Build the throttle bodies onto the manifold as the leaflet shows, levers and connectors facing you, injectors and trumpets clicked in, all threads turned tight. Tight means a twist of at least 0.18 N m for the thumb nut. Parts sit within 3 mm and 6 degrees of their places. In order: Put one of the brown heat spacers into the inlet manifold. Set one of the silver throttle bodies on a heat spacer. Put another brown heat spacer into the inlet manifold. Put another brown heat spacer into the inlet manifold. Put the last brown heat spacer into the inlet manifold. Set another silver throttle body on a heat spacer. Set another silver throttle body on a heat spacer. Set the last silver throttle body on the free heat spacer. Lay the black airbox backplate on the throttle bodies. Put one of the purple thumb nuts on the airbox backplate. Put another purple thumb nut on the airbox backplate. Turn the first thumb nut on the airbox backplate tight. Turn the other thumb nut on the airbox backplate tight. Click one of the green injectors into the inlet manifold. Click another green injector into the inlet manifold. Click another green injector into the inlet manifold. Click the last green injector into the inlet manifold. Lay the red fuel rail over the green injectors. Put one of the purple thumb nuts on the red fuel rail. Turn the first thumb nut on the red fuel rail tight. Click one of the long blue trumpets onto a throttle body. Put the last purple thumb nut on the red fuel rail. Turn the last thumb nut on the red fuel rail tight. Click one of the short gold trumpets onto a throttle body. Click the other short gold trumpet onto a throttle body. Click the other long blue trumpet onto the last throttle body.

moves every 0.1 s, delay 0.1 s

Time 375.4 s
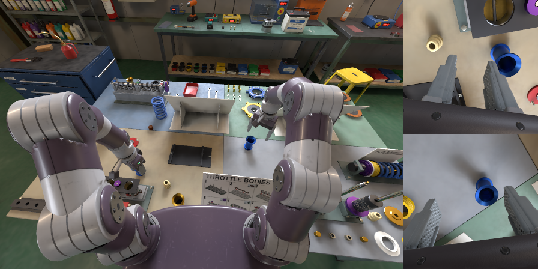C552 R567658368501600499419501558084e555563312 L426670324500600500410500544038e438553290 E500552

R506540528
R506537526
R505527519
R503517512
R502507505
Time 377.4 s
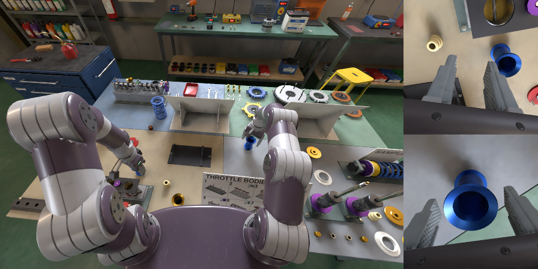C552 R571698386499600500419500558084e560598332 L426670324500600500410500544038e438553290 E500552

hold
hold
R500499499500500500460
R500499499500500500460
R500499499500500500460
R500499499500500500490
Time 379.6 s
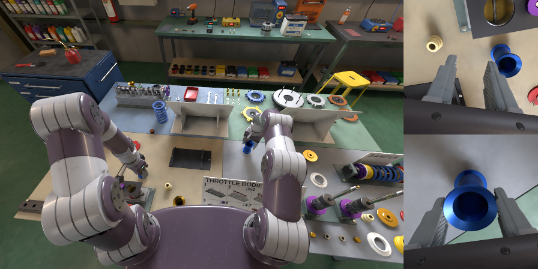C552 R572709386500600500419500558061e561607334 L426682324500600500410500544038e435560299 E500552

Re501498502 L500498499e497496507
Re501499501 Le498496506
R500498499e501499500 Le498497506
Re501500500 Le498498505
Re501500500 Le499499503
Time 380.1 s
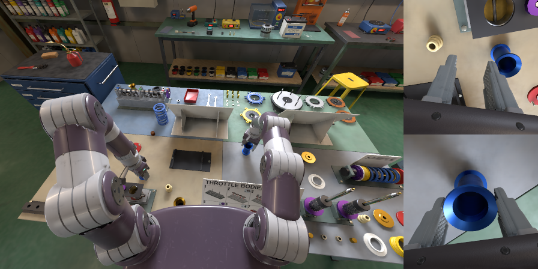C552 R571713386499600500419500558061e561610335 L426686324500600500410500544038e434563302 E500552

Re500501500 Le499500502
hold
hold
R500489498
R500477499
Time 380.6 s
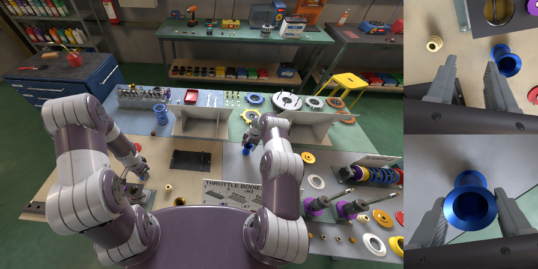C552 R571714386499600500419500558061e561611335 L426686324500600500410500544038e434563302 E500552

R500461500
R500449499 L500499499
R500442498
R500441494
R500444485499501500500
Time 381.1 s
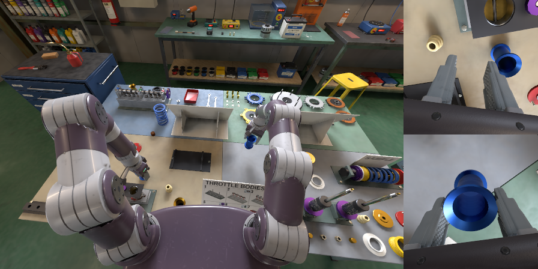C552 R571691385500600501419499558061e560594331 L426686324499600500410500544038e434563302 E500552

R499450476
R497457465499502500500
R497462457499503500500
R496465452499503500500
R496464449499502500500
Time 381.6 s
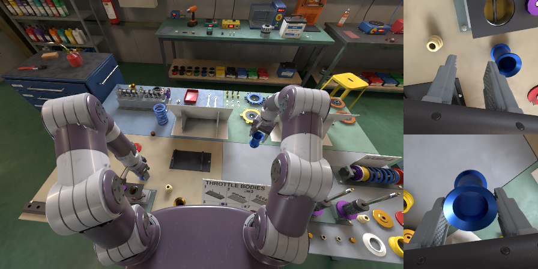C552 R571668369500600501421500561061e558569318 L426686324499600500410500544038e434563302 E500552

R496464448499502500500
R496465448499503501500
R496465449499503501500
R497466449498503500500
R497467452498503500500
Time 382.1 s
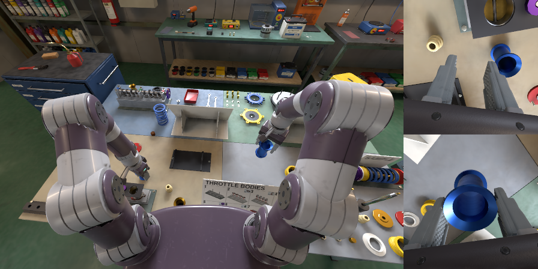C552 R569650343500600502423499564061e555549294 L426686324500600500410500544038e434563303 E500552

R497470457
R497478468499502500500
R498486479
R500493490
hold
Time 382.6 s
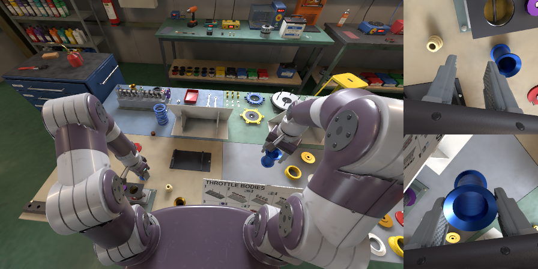C552 R567639326500600501426500567061e550541274 L426686325500600500410500544038e434563303 E500552

hold
R500499499
hold
B499504499
B496511499
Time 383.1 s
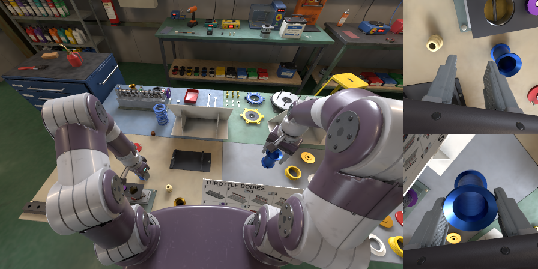C552 R567639326500600500426500567061e549541273 L426686324499600500410500544038e434563303 E500552

B493519498
B491527497
B489535495
B486542495
B483547494
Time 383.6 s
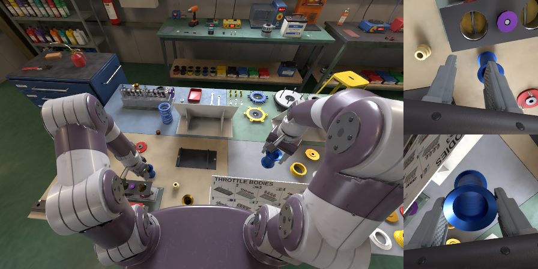C552 R567639326500600500426500567061e548541273 L426686324499600500410499544038e433563303 E500552

B482553493
B480558493
B479562493
B478566492
B477568491
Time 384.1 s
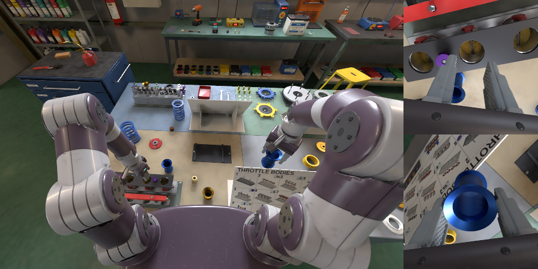C552 R567639326500600500426500567061e552541274 L426686324499600500410499544038e437563304 E500552

B476569491
B477568491
B477568492
B478566492
B478564492
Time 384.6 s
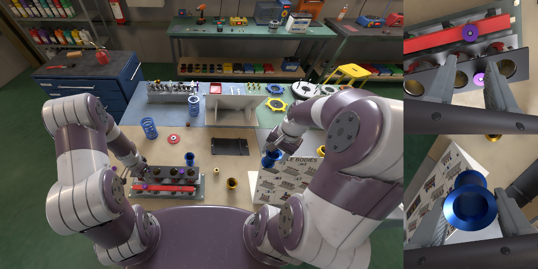C552 R567639326500600500426500567061e549541273 L426686324500600500410500544038e434563303 E500552

B480560492
B481555493
B483550494
B485544495
B487537495
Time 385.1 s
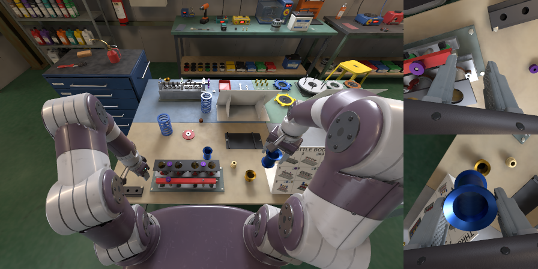C552 R568638326500600500426500567061e552541274 L427686325500600500410500544038e437563304 E500552

B490530496
B492522497
B495514499
B498506500
hold
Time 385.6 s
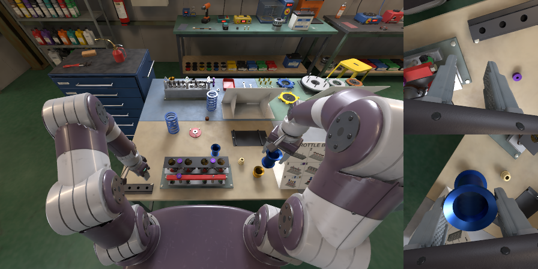C552 R568638326500600500426500567061e551541274 L427686325500600500410500544038e435563304 E500552

hold
R501501500 L501501500
R499506499e500508500 L499507499e500508500
R499515498e500517499 L499516498e500516499
R499522498e500523500 L500523498e500523500
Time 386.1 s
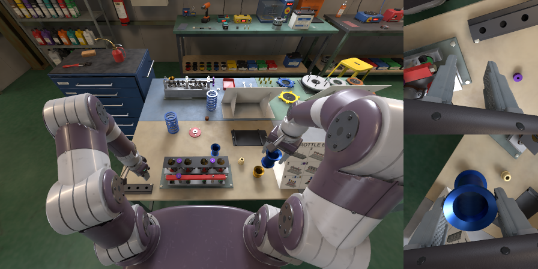C552 R567639326500600500426500567061e549540273 L426687324499600500410500544038e434562303 E500552

R500525499e501523502 L500525499e499525503
R501525499e501522502 L500525500e499524503
R500522499e500522501 L500522499e500523501
R500517499e499521498 L500517499e501519497
R500508499e499515496 L500509499e502511495
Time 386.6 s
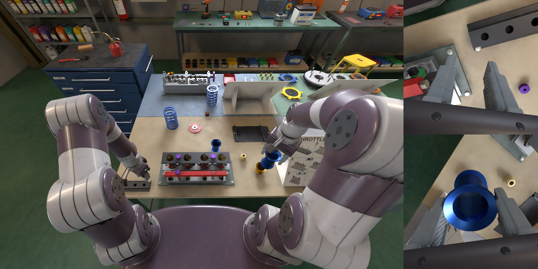C552 R567640326500600500426500567061e550540274 L426688324499600500410500544038e433563304 E500552

hold
hold
hold
L500500499
L500500499500500500512
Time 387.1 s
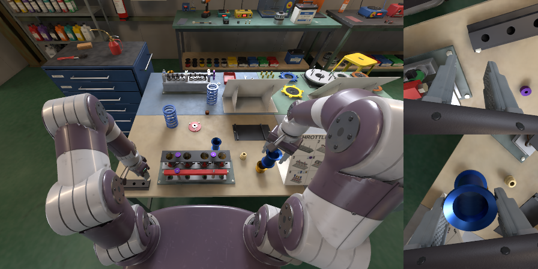C552 R567639326500600500426500567061e549541273 L426686324499600500410500544038e434563303 E500552

L496500505500497500500
L491501513500493500500
L481504527500485500500
L472506541500478500500
L467507548500475500500
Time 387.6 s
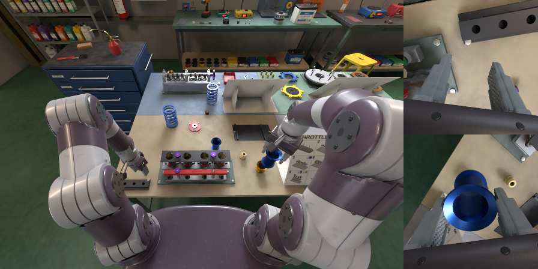C552 R567639326500600500426500567061e549541273 L421688333500600499404500529050e431565306 E500552

L466508549501474500500
L466508549501473501500
L467507549501474501500
L473511540501479501500
L481518526501486501500
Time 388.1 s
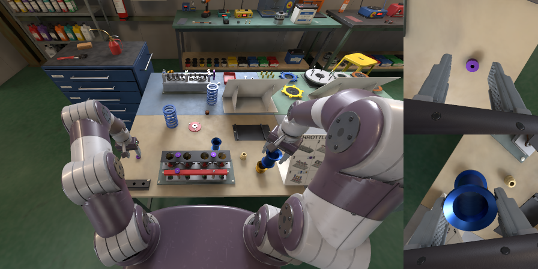C552 R567639326500600500426500567061e549541273 L404692359500600499401500483050e422579317 E500552

L490515513501492501500
L497506504
L500500500
hold
hold
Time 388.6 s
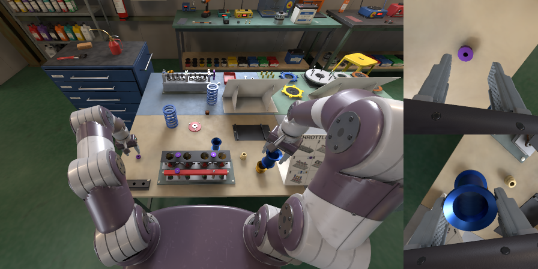C552 R567639326500600500426500567061e549541273 L400697364500600500404500473050e419588322 E500552

L501503501
L501508502
L502516504501501500500
L503524506
L503526506
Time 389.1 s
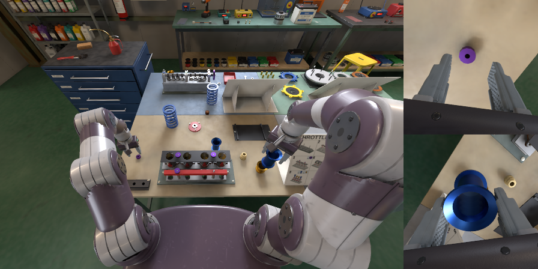C552 R567639326500600500426500567061e549541273 L400702365500600500403500474050e419591323 E500552

L502524503
L501520501
L500518500
L500512499
hold
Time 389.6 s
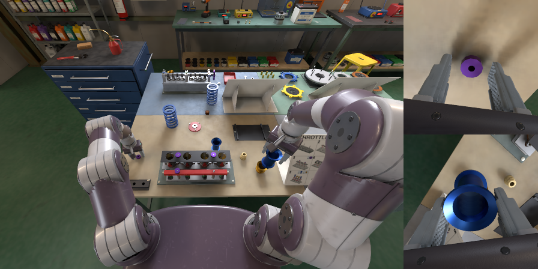C552 R567639326500600500426500567061e549541273 L401714367500600500403500474050e419602326 E500552

hold
hold
hold
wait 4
L500499499500500500460
L500499499500500500460
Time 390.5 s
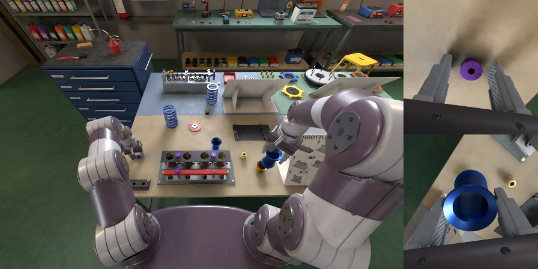C552 R567639326500600500426500567061e549541273 L401715367500600500403500474047e419603326 E500552

L500499499500500500468
hold
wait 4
R505504499500502500500 L500488499
R512511499500504500500 L500474499
R523521499500507500500 L500456500
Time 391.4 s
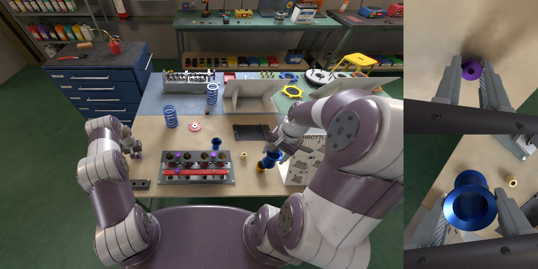C552 R570641326500600500428500569061e551542274 L401710367500600501403500474026e419599325 E500552

R531529500500510500500 L501444499
R533531500500511500500 L502438499
R530528500501510499500 L504439498499498500500
R521520499501507499500e517507517 L513447495499494499500e506479492
R513511498500504499500e508502509 L524458491500488499500e518466485
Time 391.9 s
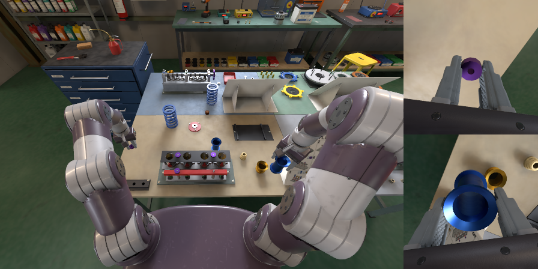C552 R583655326499600500440499580061e559547284 L402683367499600501404500472026e422581319 E500552

R506504499500502499500e505502505 L539474486500481500500e511479493
Re501502502 L551487482500475500500e528474490
R500500499 L558495480500472500500
L561497479500471499500
L562499479500470498500
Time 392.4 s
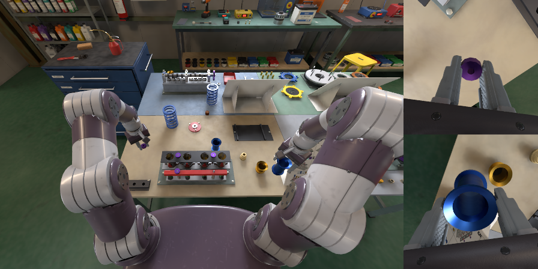C552 R585658326500600500442500581061e562549287 L425674359499600501423500437026e435567312 E500552

L562499479500470499500
L561500479499470499500
L562499479500469498500
L562499479500470498500
L562499479500470499500
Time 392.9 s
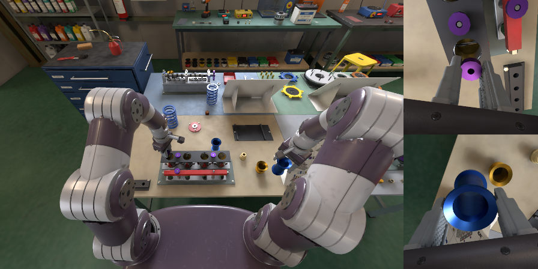C552 R585658326500600500442500581061e562549287 L457674348499600501467500405026e452561307 E500552

L561500478500470499500
L561500478500470498500
L562500479500469498500
L562500479500469498500
L561500479500470499500
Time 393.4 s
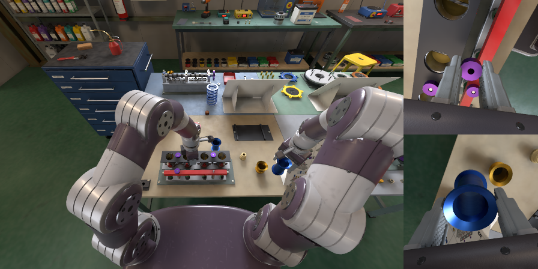C552 R585658327500600500442500581061e561549287 L493674337499600501527501404026e473561300 E500552

L558503480500471499500
L539513486500480498500
L519520492500491498500
L506516497
L501506499500499499500
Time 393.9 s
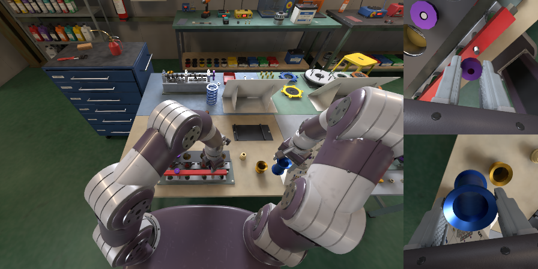C552 R585658327500600500442500581061e561549287 L510680331500600500554500416026e483566300 E500552

hold
hold
hold
L499499499
R498498499 L498499499
hold
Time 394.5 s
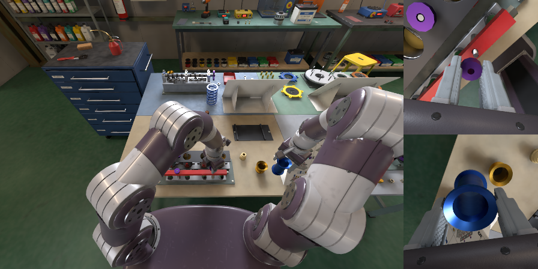C552 R585658327500600500442500581061e561549287 L510681331500600500554500416026e484567300 E500552

R498498499
hold
hold
hold
L502504499
L505508499
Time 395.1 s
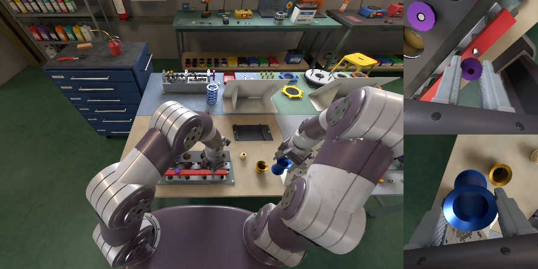C552 R585658327500600500442500581061e561549287 L510681331500600500554500416026e484567300 E500552

L505509499
L503507499
L501506499
L499506498
L498508498
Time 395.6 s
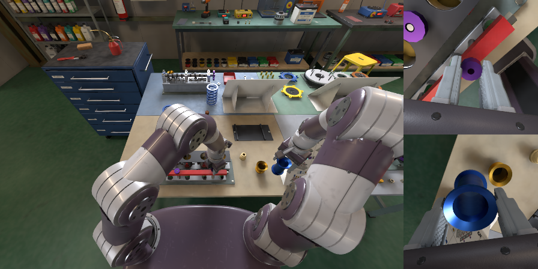C552 R585658327500600500442500581061e561548287 L512685331500600500554500416026e486570302 E500552

L499509499
hold
L498502499
hold
hold
L498502499500523500500
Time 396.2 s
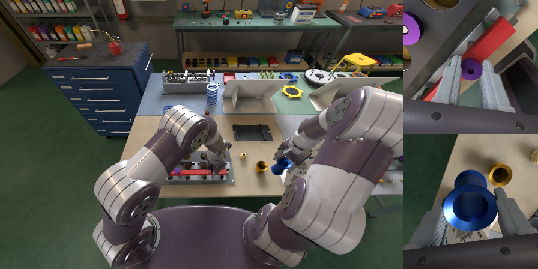C552 R585658327500600500442500581061e561549288 L512687331500600500554500416026e487571303 E500552

L498502499500546500500
L498502499500555500500
L498502499500556500500
L498502499500556500500
L498502498500556501500
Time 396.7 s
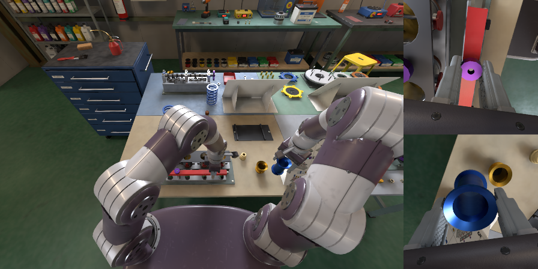C552 R585658327500600500442500581061e561549287 L512687331501600500485500401026e487571302 E500552

L498502498500557501500
L498502498500557500500
L498502497500557500500
L497502497500556501500
L497502497499556501500
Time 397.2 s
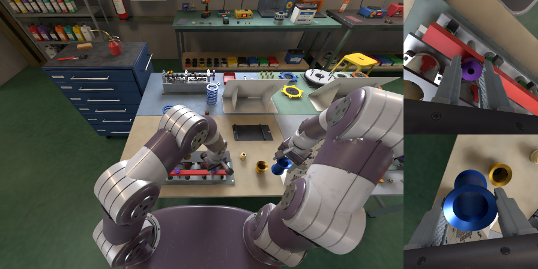C552 R585658327500600500442500581061e561548287 L512687331501600501404501471026e487571302 E500552

L497502497499557501500
L497502497500557501500
L496502497500556501500
L496502497500556501500
L496502497500557501500
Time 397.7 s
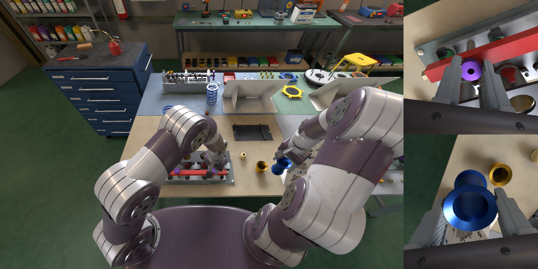C552 R585658327500600500442500581061e561548287 L513687331501600501419501559026e487571302 E500552

L495502497500557501500
L495502498500557501500
L495502498500556502500
L495502498500556502500
L495502499500557501500
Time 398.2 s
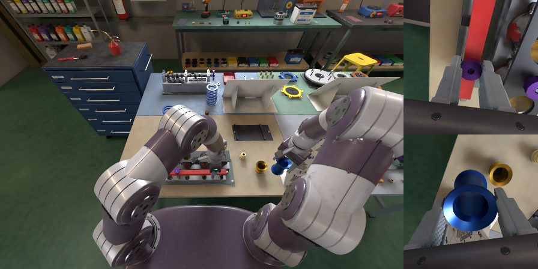C552 R585658327500600500442500581061e560548287 L512687331501600500508500600026e486571303 E500552

L495502499500556501500
L495502499501557501500
L495502500501557501500
L496502500500556501500
L496501500500556501500
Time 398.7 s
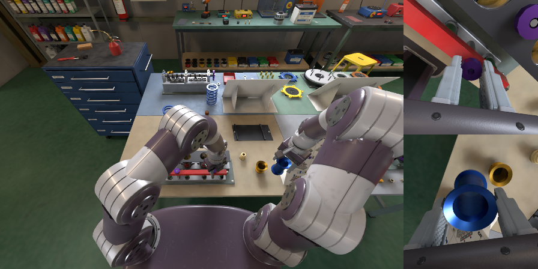C552 R585657327500600500442500581061e560548288 L512687331501600500590499544026e487571303 E500552

L496501500500557500500
L496501500500553500500
L497501500500534501500
hold
hold
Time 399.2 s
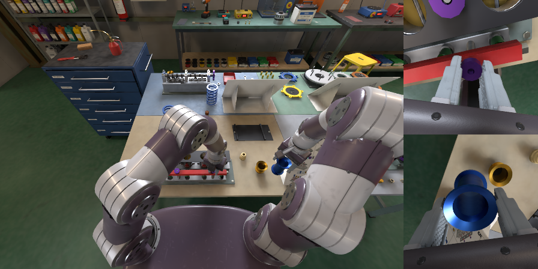C552 R585657327500600500442500581061e561548287 L512687331500600500591500458026e487571303 E500552

hold
L497501500501500500511
hold
hold
hold
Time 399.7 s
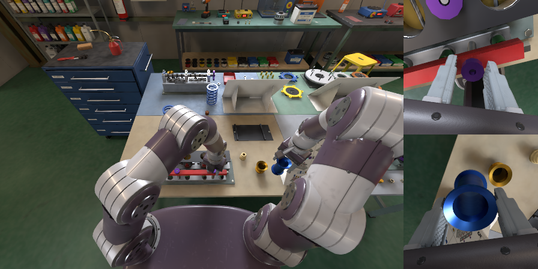C552 R585657327500600500442500581061e561548287 L512688331500600500590500456037e487572303 E500552

L500499499500488500500
L500499499500466500500
L499499499500450500500
L499499499500445500500
L499500499500444500500
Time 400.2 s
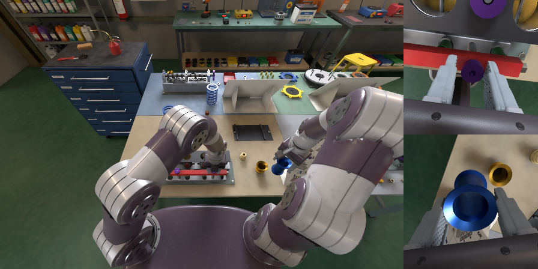C552 R585657327500600500442500581061e561548287 L512688331500600500600500507037e487572303 E500552

L499500499500444500500
L499499499500444500500
L499499499500444500500
L499499499500444500500
L499499499500444500500
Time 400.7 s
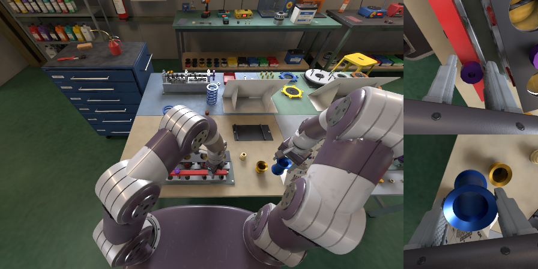C552 R585657327500600500442500581061e561548287 L512688331500600500546500589037e487572303 E500552

L499499499500444500500
L499499499500445500500
L499500499500444500500
L499500499500443500500
L499499499500444500500
